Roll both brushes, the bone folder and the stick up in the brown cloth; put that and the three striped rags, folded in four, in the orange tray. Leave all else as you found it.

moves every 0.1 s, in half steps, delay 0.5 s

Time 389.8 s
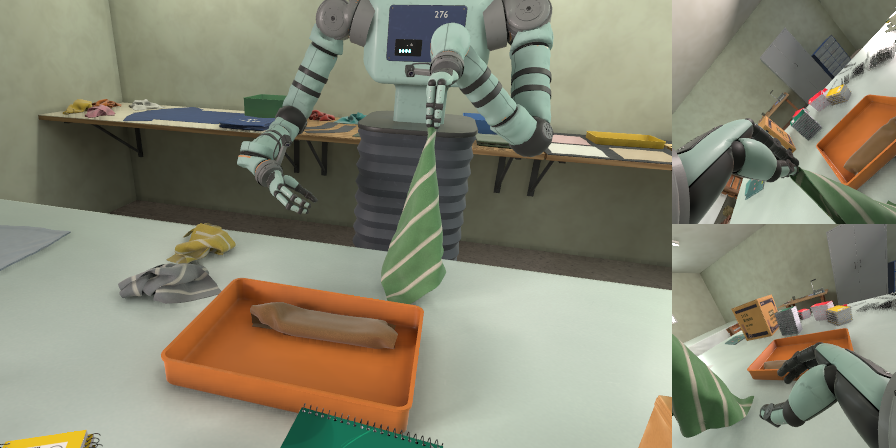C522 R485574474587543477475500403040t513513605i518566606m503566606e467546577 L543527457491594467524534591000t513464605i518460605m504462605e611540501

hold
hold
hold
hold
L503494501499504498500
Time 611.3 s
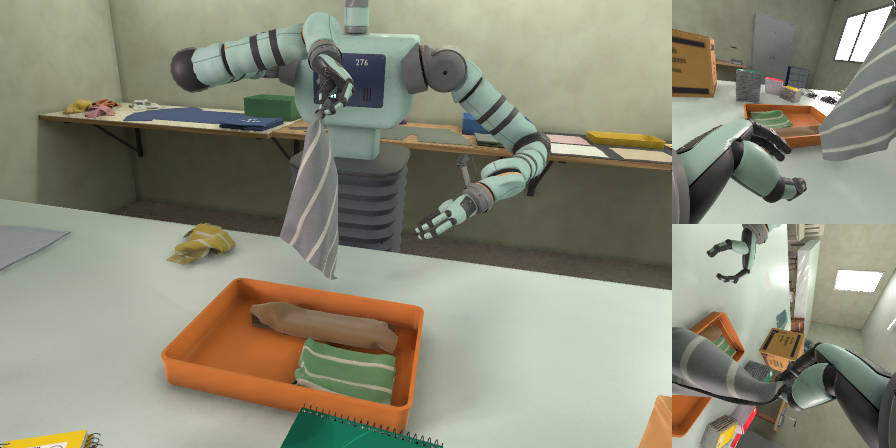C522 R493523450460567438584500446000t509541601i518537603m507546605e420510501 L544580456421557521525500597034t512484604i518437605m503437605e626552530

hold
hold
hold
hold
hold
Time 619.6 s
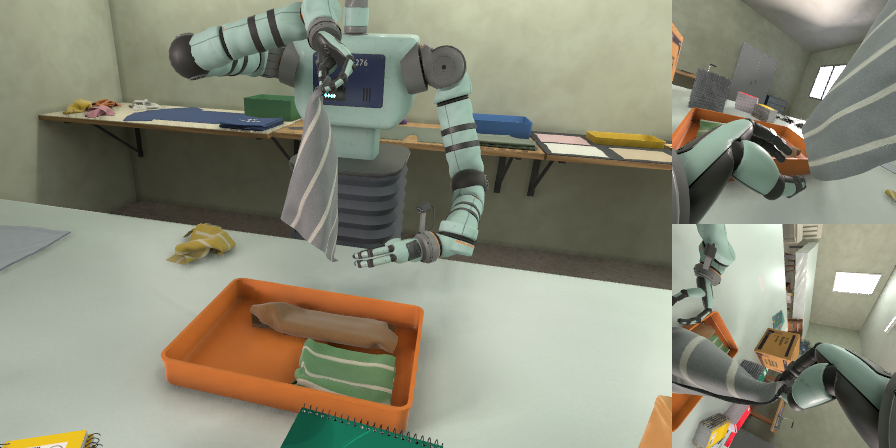C522 R492513450460567437585500447000t509541601i518537603m507547605e421503500 L513591444408531524530519594030t513482605i518439606m503439606e587576523

hold
hold
L499496503508500503500
L499498503518500506500
L499498503520500507500
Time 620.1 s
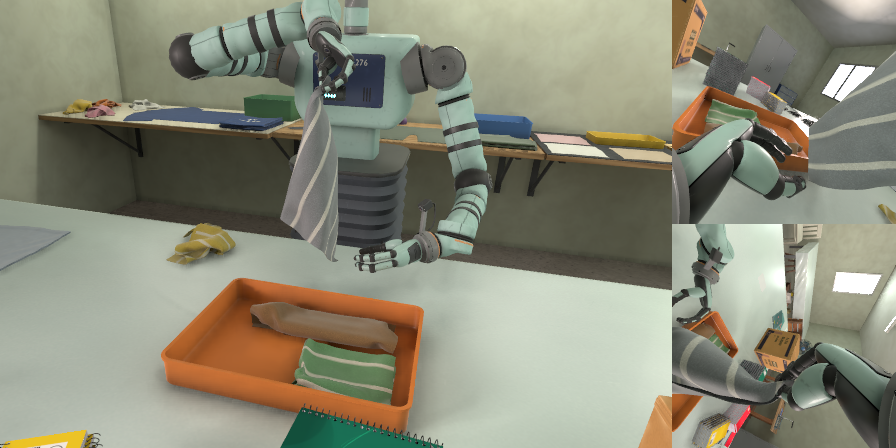C522 R492513450460567437585500447000t509541601i518537603m507547605e421503500 L514591444405521524525501597030t513482605i518439606m503439606e589575523

L498498501522500506500
L496500502524500505500
L497500503526500505500
L499500503528502504500
L498500501529502503500
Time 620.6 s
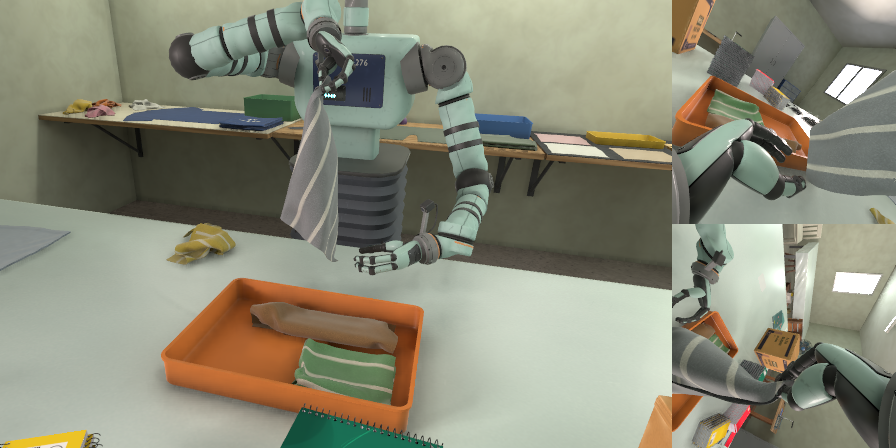C522 R492513450460567437585500447000t509541601i518537603m507547605e421503500 L513591444404515526525493597030t513482605i518439606m503439606e590575522

L496500502529502503500
L497500503531504502500
L496500502533504502500
L496502502533504502500
L497502503535504501500
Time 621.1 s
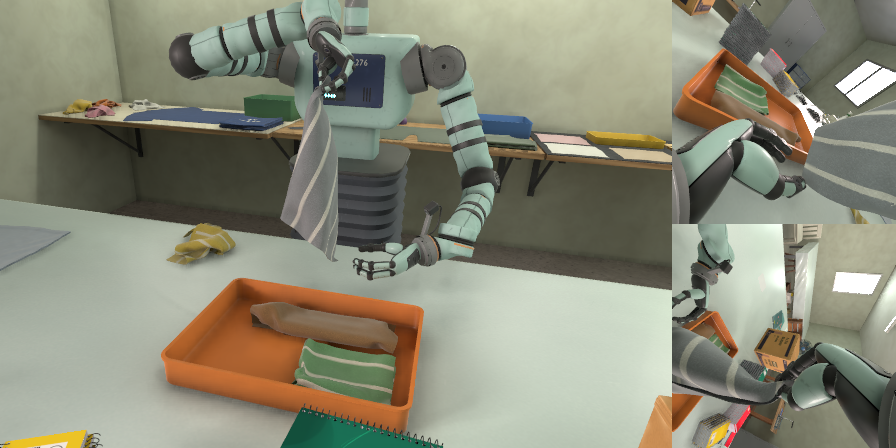C522 R492513450460567437585500447000t509541601i518537603m507547605e421503500 L513591444404503529526470592030t513482605i518439606m503439606e592573519

L496500502535504501500
L496500502535504501500
L495500504534506499500
L495500504534506499500
L496500502535506501500
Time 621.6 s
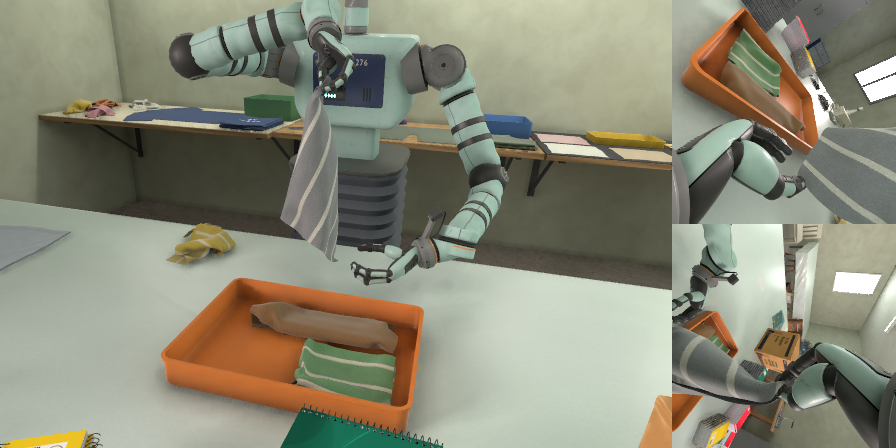C522 R493513450460567437585500447000t509541601i518537603m507547605e421503500 L512592444405491531530444577030t513482605i518439606m503439606e595569514

L494500502533506502500
L495502504532506500500
L497500503532506498500
L497500503530506499500
L495500504528506499500
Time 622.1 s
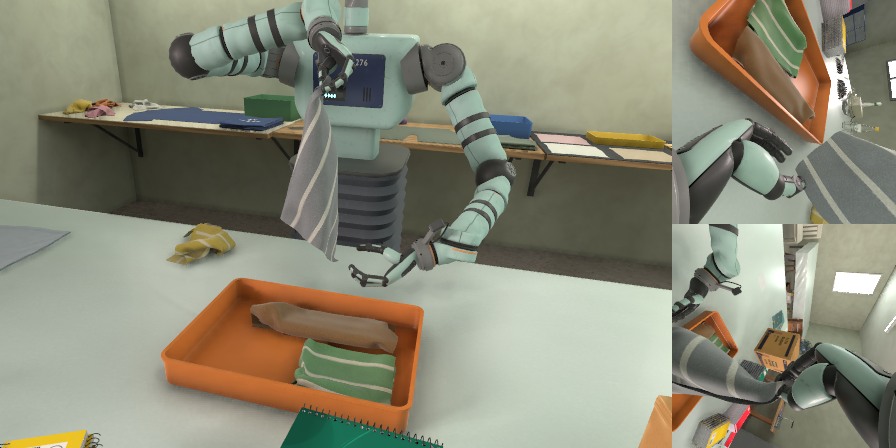C522 R493513450460567437585500447000t509541601i518537603m507546605e421503500 L511593444407480530534422552030t513482605i518439606m503439606e597565507

L494500502526506500500
L494500502523506499500
L497498503523504499500
L497498503521504498500
L497498503517504499500e481500491
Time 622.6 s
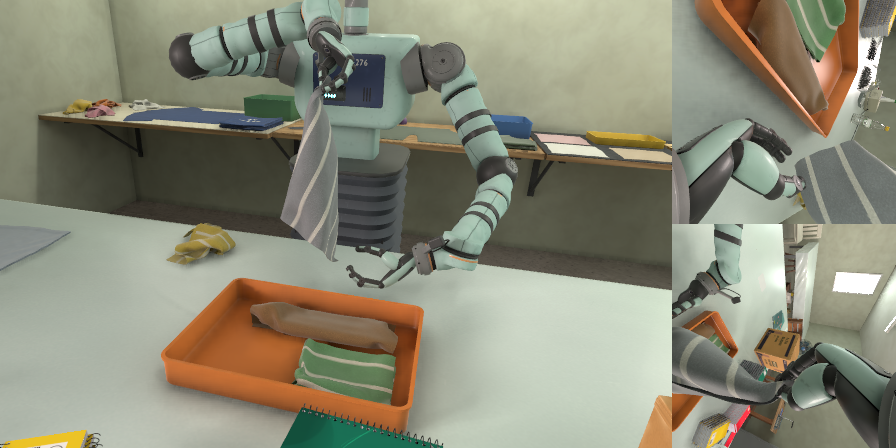C522 R493513450460567437585500447000t509541601i518537603m507546605e421503500 L510594445409471528536410524030t513482605i518439606m503439606e595562501

L497498503515504500500
L497498503513504499500e483504496
L497498503510502498500
L497498503508502499500
L499498503
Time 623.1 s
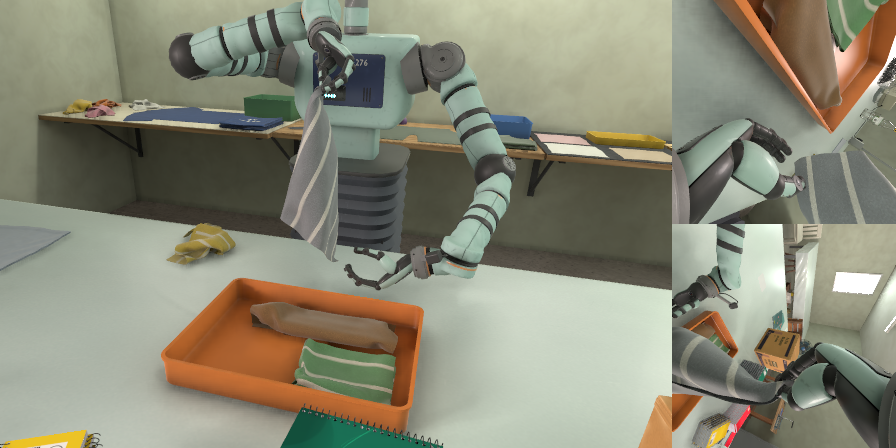C522 R493513450460567437585500447000t509541601i518537603m507546605e421503500 L510594445410465525536407502030t513482605i518439606m503439606e592560497

hold
hold
L493494503
L487494505
L482496508
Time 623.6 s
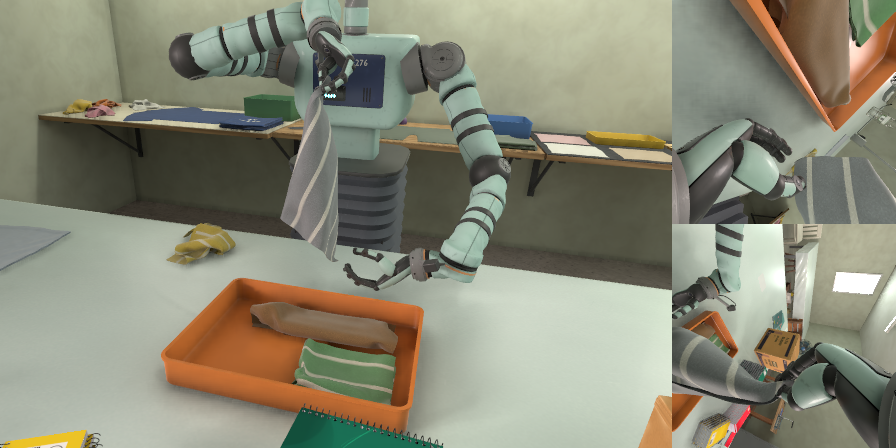C522 R492513450460567437585500447000t509541601i518537603m507546605e421503500 L509595445410463523536407491030t513482605i518439606m503439606e589561496

L477496507
L475496508
L475496508
L475496508
L478496509
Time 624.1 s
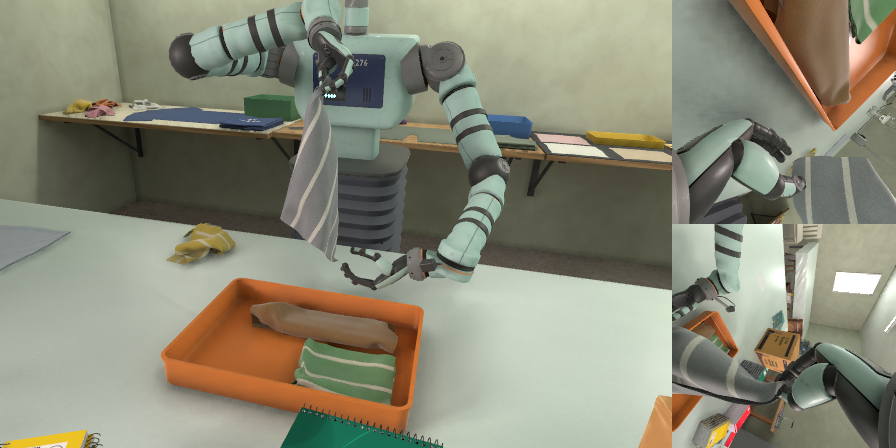C522 R493513450460567437585500447000t509541601i518537603m507546605e421503500 L507594445410463523536407491030t513482605i518439606m503439606e588561496

L483496507
L489496505
hold
L497496503
hold
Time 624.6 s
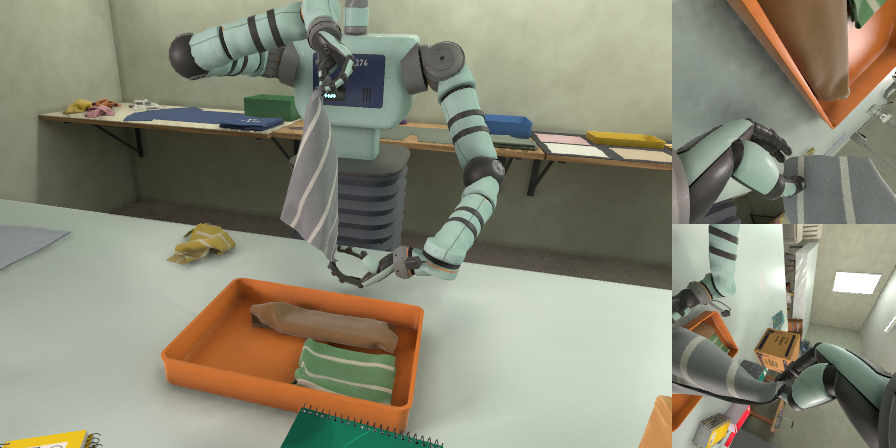C522 R492513450460567437585500447000t509541601i518537603m507546605e421503500 L501594447410463524536407491030t513482605i518439606m503439606e585562495

hold
hold
hold
L499496503501498502500t500497500i500504500m500504500
L499494503t500494500i500506500m500506500
L499494503500500500500i500506500m500506500
